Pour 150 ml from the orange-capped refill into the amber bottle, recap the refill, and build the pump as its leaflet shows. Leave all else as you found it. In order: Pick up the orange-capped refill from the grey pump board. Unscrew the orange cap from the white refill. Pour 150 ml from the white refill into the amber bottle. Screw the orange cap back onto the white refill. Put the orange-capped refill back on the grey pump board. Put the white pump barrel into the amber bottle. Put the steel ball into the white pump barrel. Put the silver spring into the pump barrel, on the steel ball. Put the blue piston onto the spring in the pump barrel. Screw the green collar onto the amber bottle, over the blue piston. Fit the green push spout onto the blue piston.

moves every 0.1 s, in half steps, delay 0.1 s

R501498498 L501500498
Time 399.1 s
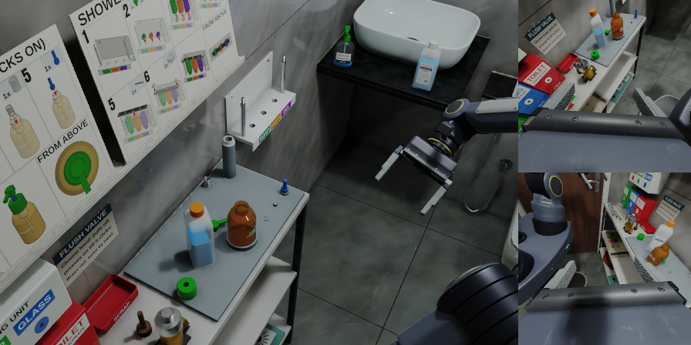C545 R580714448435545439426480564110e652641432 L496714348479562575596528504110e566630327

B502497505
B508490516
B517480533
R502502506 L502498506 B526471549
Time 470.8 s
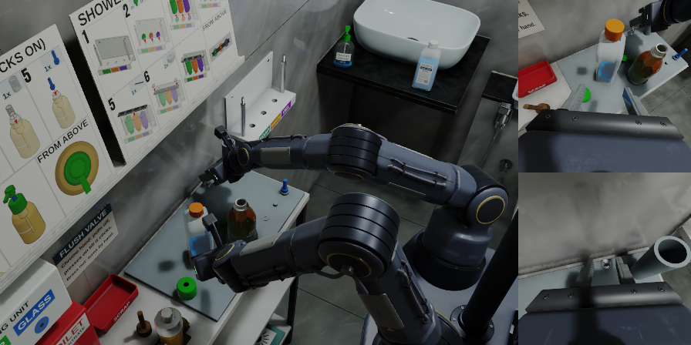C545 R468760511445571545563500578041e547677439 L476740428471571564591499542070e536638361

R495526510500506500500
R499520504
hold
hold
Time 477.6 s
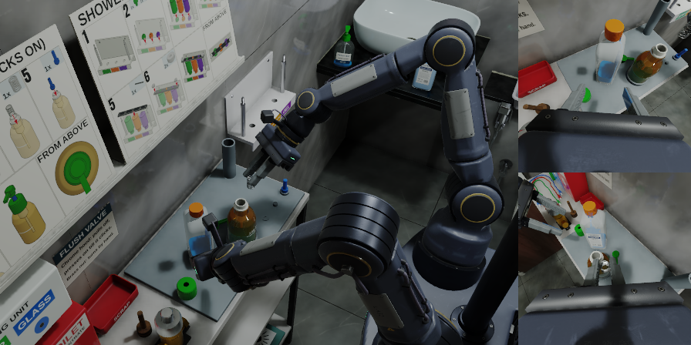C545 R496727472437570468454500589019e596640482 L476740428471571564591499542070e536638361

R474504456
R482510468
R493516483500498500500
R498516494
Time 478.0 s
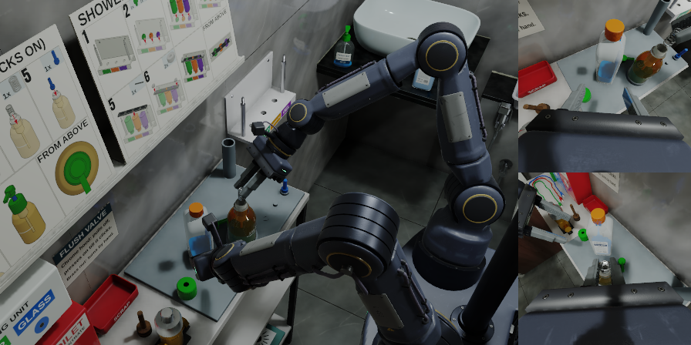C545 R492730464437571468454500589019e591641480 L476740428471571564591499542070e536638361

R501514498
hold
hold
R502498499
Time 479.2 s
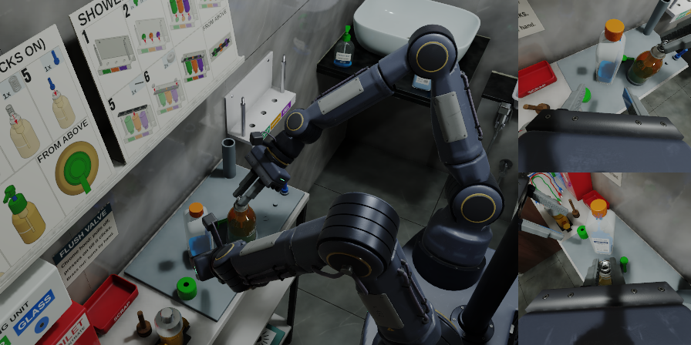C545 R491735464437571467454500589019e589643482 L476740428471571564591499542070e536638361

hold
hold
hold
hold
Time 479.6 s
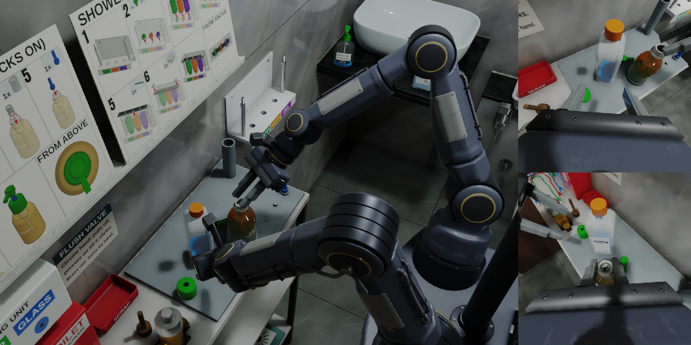C545 R491735464437571467454500589027e589643482 L476740428471571564591499542070e536638361

R502496501
R507480502
R512464507501502502508
R523462522501506502500
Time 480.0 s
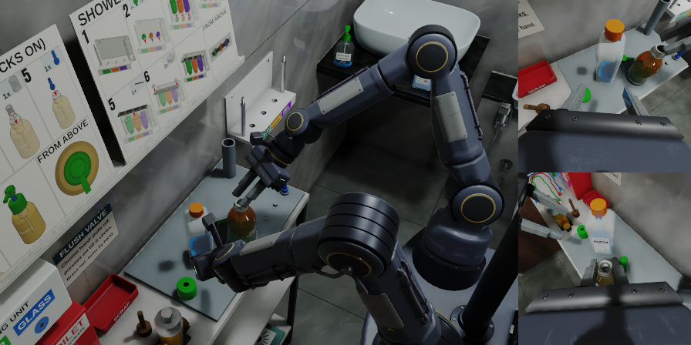C545 R492731464437570468454499589027e591642481 L476740428471571564591499542070e536638361

R537480541500510500500
R549510565500516500500
R557536579500522500500
R562550586500524500500
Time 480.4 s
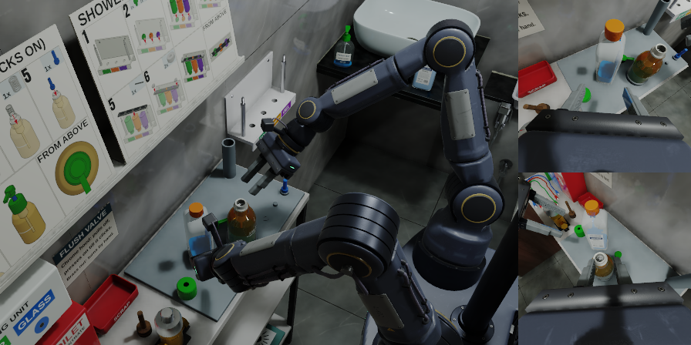C545 R500731474434570473462499592035e600640484 L476740428471571564591499542070e536638361

R564554587500524500500
R564554587500524500500
R563552585500524500500
R560550580502522499500e544534562
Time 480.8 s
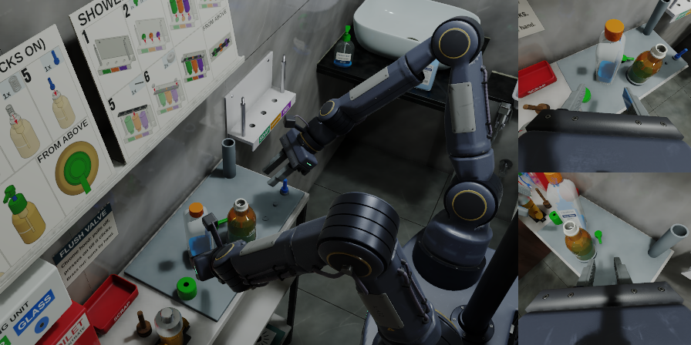C545 R514743494430570486480500598035e608644495 L476740428471571564591499542070e536638361

R554546576502520499500e546538561
R542534556500516500500e537532547
R529522539500512500500e527524534
R513510517e513514517
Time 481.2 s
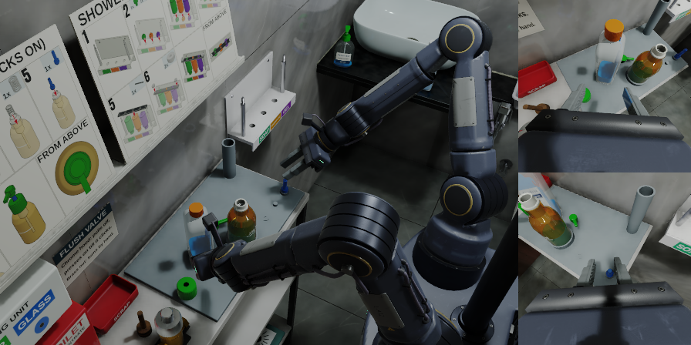C545 R522750505429570494491499600035e616651505 L476740428471571564591499542070e536638361

R506504505e504506507
Re498502501
hold
R501498498
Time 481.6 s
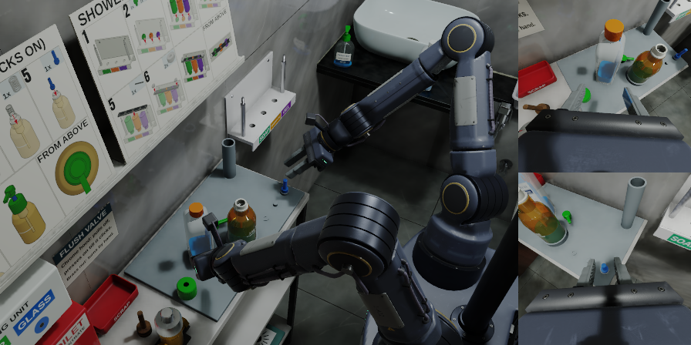C545 R523752507429570495492499600035e616651506 L476740428471571564591499542070e536638361

hold
hold
hold
hold
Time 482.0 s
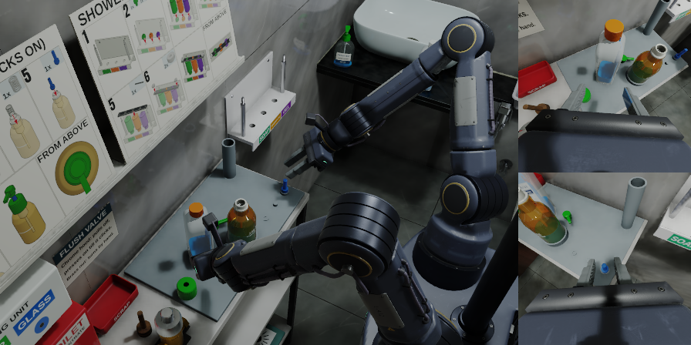C545 R523751507429570495492499600035e616651506 L476740428471571564591499542070e536638361

Re486492490
Re475484478
Re468480472
Re468482472
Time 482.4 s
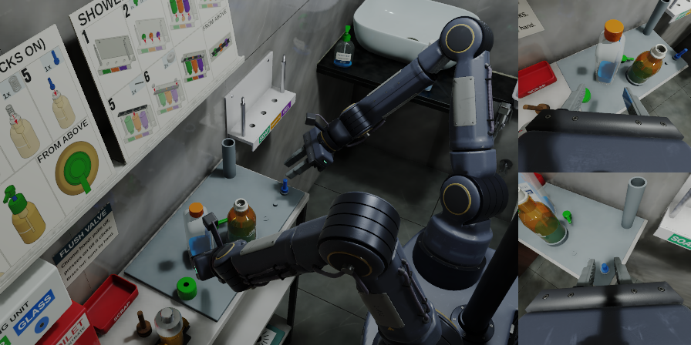C545 R523751507429570495492499600035e613648502 L476740428471571564591499542070e536638361

Re468484472
Re468486470
Re468486470
Re467488468
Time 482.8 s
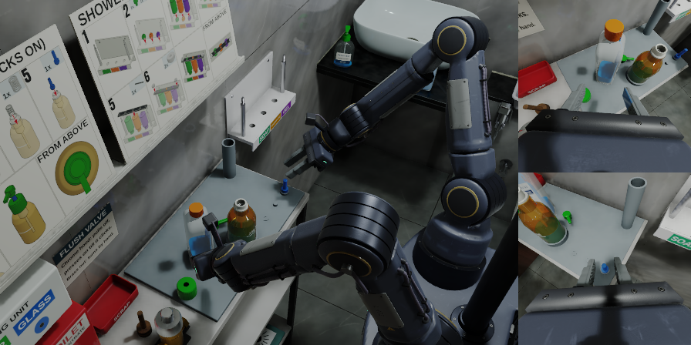C545 R523751507429570495492499600035e607645496 L476740428471571564591499542070e536638361

Re465488469
R501500498e465490467
Re462492465
Re463494467
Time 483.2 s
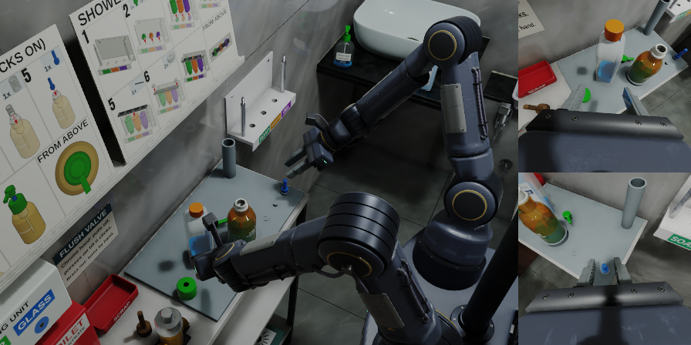C545 R523751506429570495492499600035e600643489 L476740428471571564591499542070e536638361

hold
hold
hold
hold
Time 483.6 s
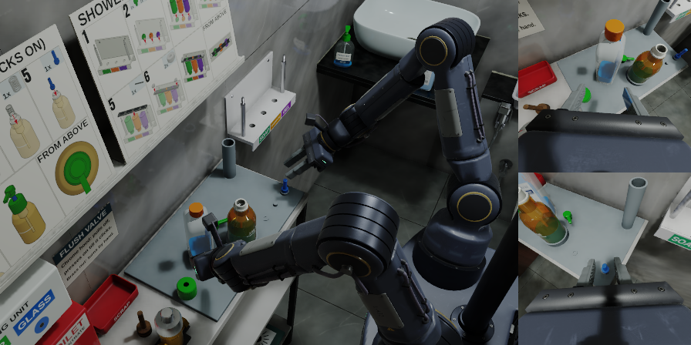C545 R523751506429570495492499600035e597642487 L476740428471571564591499542070e535638361

R500500500
R498514499
R493530498
R493540496498500499500
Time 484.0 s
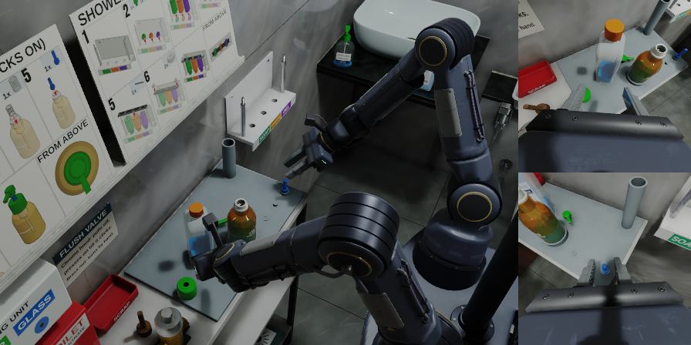C545 R522754506429571495492499600035e594644488 L476740428471571564591499542070e535638361

R493538496
R495530497
R498520499
R499510498
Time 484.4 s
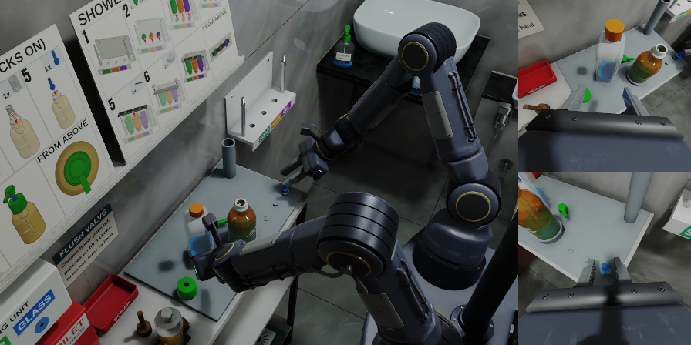C545 R521761506430571494492500600035e588648491 L476740428471571564591499542070e536638361

hold
hold
R501498498500500500494
hold
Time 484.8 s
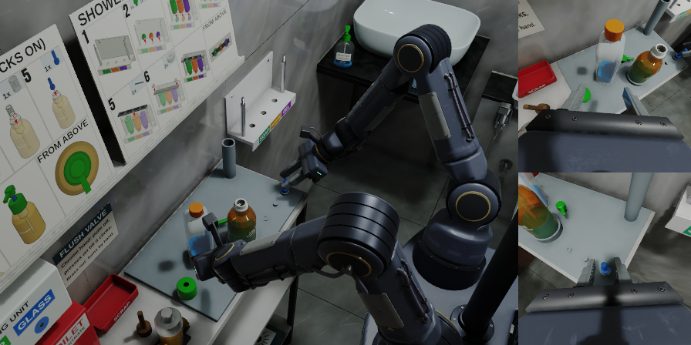C545 R521762506430571494492500600035e588648491 L476740428471571564591499542070e536638361

hold
R502498499
R502498499500500500494
hold
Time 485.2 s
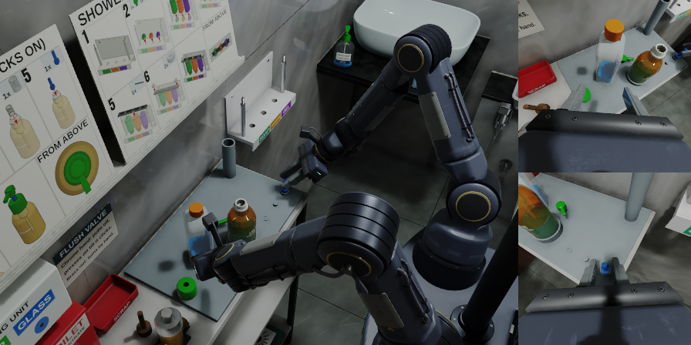C545 R521762506430571494492500600024e588648491 L476740428471571564591499542070e536638361

R502498499501500502494
hold
R502498499500500500494
hold
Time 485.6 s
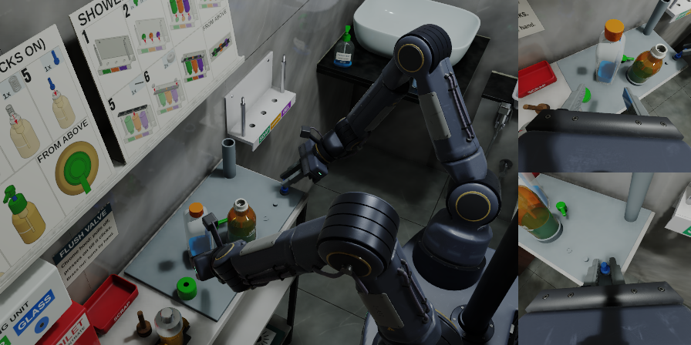C545 R521762506429570494492500600013e588648491 L476740428471571564591499542070e536638361

R499498498500500500496
hold
R502500499500500500497
hold
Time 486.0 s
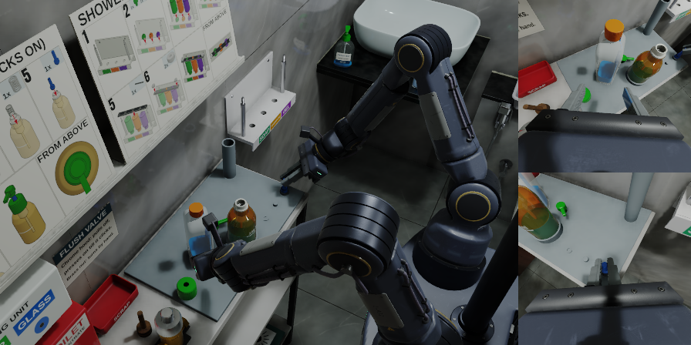C545 R520761506430571494492500600010e588648491 L476740428471571564591499542070e536638361

R502500499500500500497
hold
hold
R502482499
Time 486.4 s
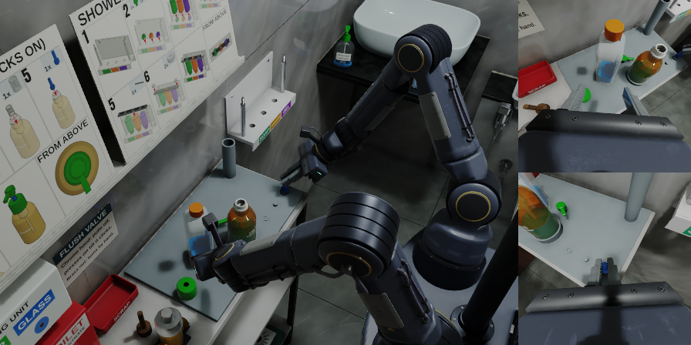C545 R520761506429571494492500600010e588648491 L476740428471571564591499542070e535638361

R501462498e523478480
R494442487500496500500
R486436473500492500500
R470434455500484500500
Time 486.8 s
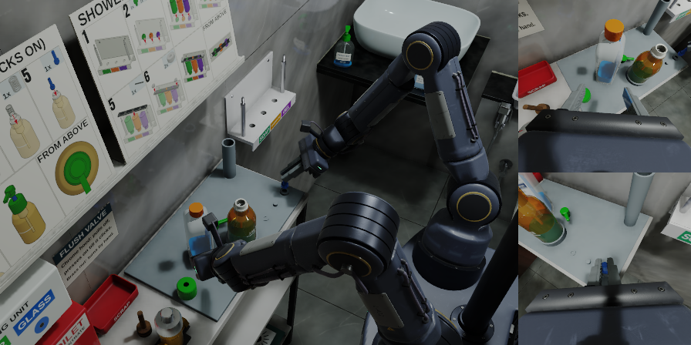C545 R520753504430571493491500600010e594643486 L476740428471571564591499542070e536638361

R459434439500478500500
R453432428500474500500
R453432427500474500500
R455434428500476500500
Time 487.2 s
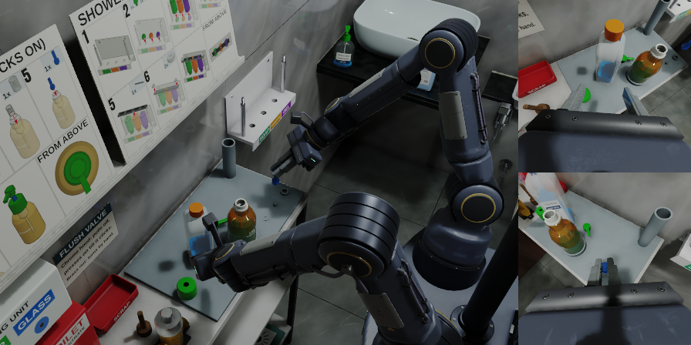C545 R511740492432571482475500597010e597639479 L476740428471571564591499542070e536638361

R455434428500476500500
R459440435500478500500
R463446440500478500500
R472458456500484500500
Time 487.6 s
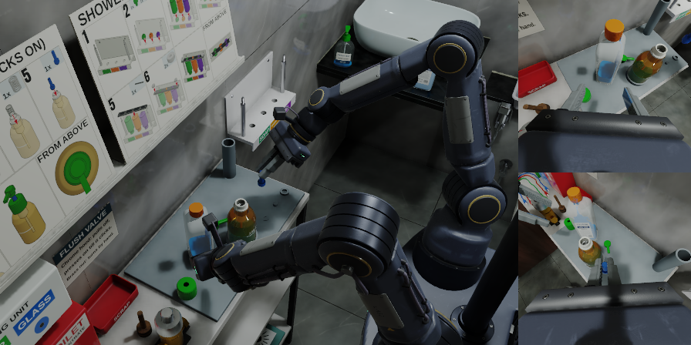C545 R502728479436571472460500592010e596637472 L476740428471571564591499542070e536638361

R483472472499490502500
R493486485
hold
R502498499500500500500
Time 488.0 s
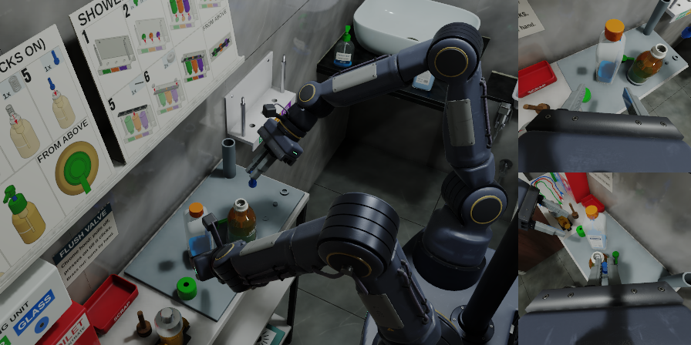C545 R498723473437571467454500589010e596636471 L476740428471571564591499542070e536638361

hold
hold
hold
R492502486
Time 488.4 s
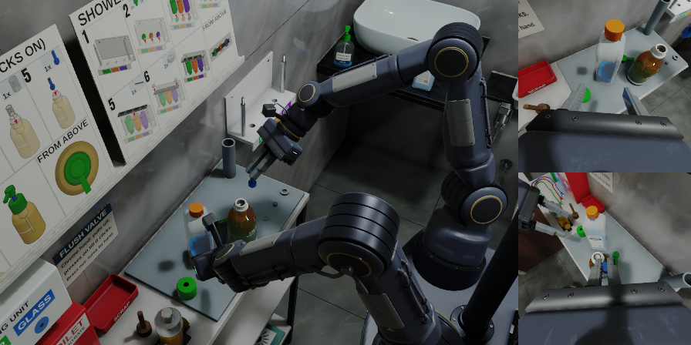C545 R498723473437571467454500589010e596636470 L476740428471571564591499542070e536638361

R480504468
R472506454e472504475
R469506453
R480514468
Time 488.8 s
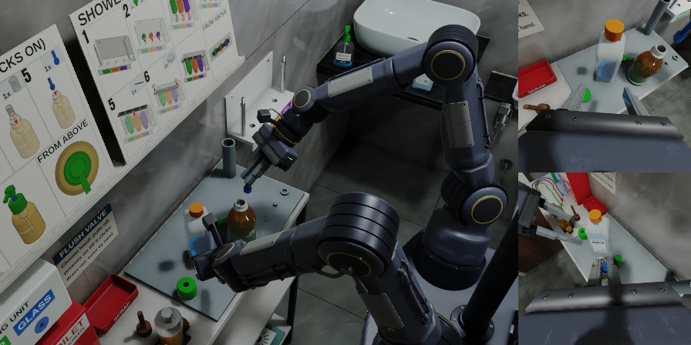C545 R493724466437571467454500589010e591637467 L476740428471571564591499542070e536638361

R492520486
R501520498
R502516499
R502508499
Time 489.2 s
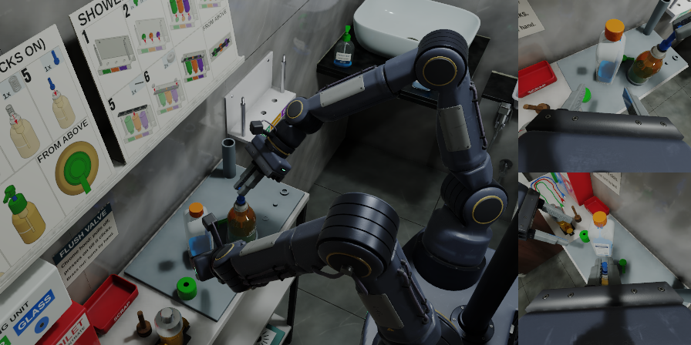C545 R492728464437571467454500589010e588638467 L476740428471571564591499542070e536638361

hold
hold
R502506499
R502512499
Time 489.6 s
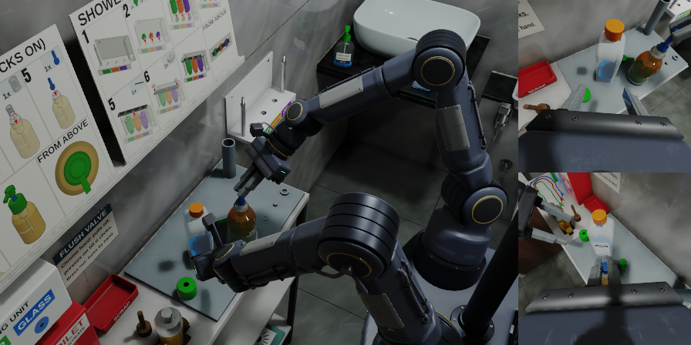C545 R492729464437571467454500589010e588639467 L476740428471571564591499542070e536638361

R502518499
R502522499
R502524499
R502528499501500498500
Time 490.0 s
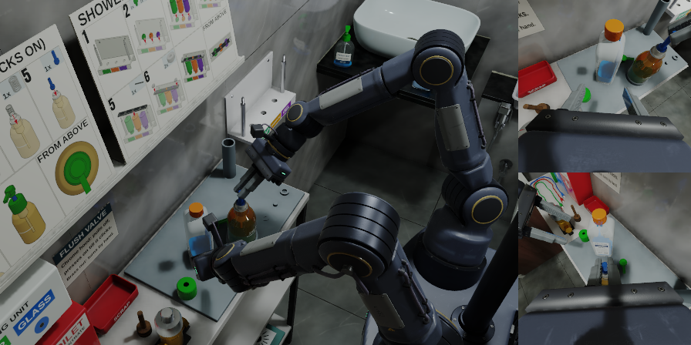C545 R491730464436570467454500589010e587639468 L477740428471571564591499542070e535638361

hold
hold
hold
R504510501 L496504501493500498495
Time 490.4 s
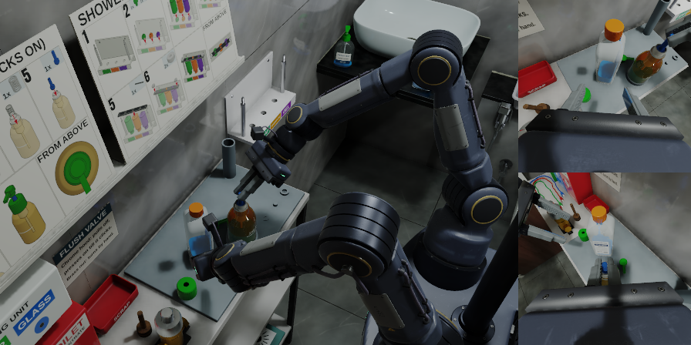C545 R491731464436570467454500589010e587640469 L476740428471571564591499542070e535638362

R504504501501500498515 L493510498488500495500
R504502501 L496508499490500495500
hold
R504502499
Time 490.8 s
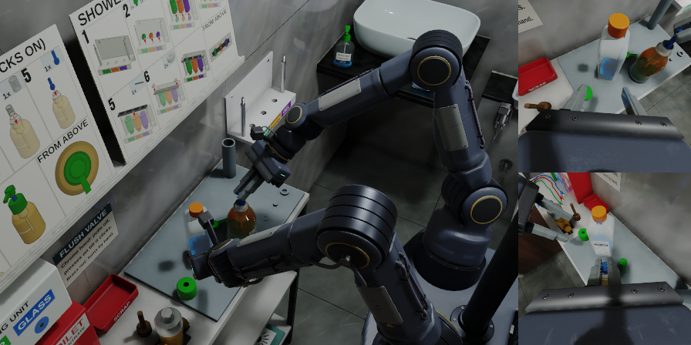C545 R492731464437570467454500589021e587639468 L475741428473575560591499542065e536638365

hold
L502498499
R502494499 L500500500498500499500
R505478503 L491512498486500494500
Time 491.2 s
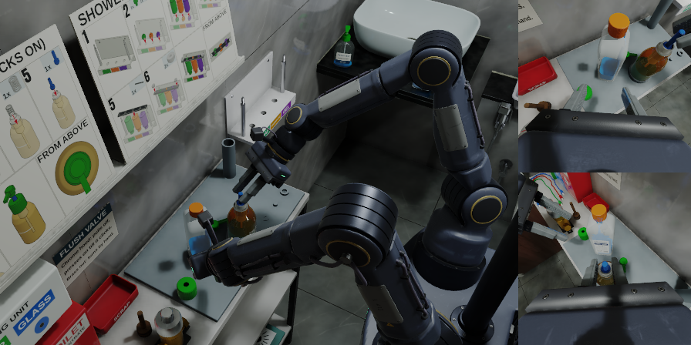C545 R492731464437571468454500589025e587639468 L475741428473575560591499542065e536638366

R511462507 L482522497474500489500
R525458520500506500500 L480528498466500485500
R538468536500512500500 L480528496464498484500
R552496560500520500500 L477528494464498484500
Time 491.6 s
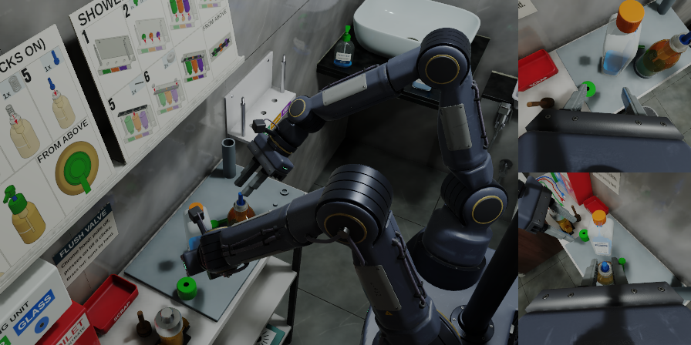C545 R496724468436571470458500591025e594636467 L471747427481589542590499543065e537641384

R557526579500526500500 L477528492464498484500
R556548588500528500500 L477528492466498483500
R553552586500528500500 L479526494466500483500
R552550582500528500500 L481524493466500485500
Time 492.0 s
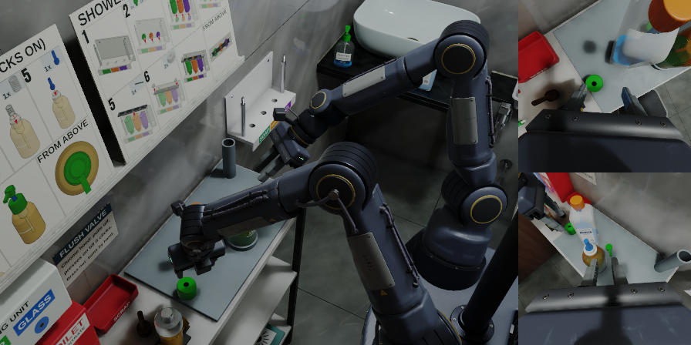C545 R506731483432570481473500596025e600636475 L466752426491597521590499544065e534651402

R550544575502526499500 L483522493469498488500
R538532557502518499500 L488516493478498490500
R528520537500512500500 L490510495486500494500
R513508515500506500500
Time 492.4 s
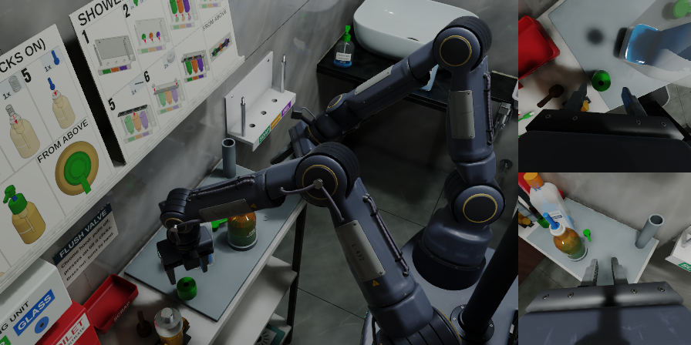C545 R514739497430571492488500599025e602638480 L463756425499600502590500544065e531659410

L499500498498500499500
hold
hold
hold
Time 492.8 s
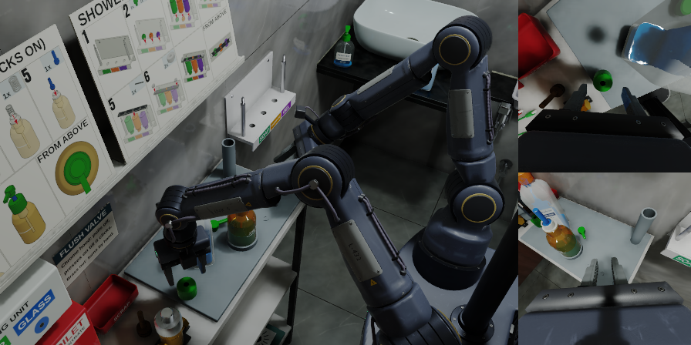C545 R515739498429571493490500600025e603638481 L463756425500600500590500544065e530660411

hold
hold
L499512498
L499526498502500501500
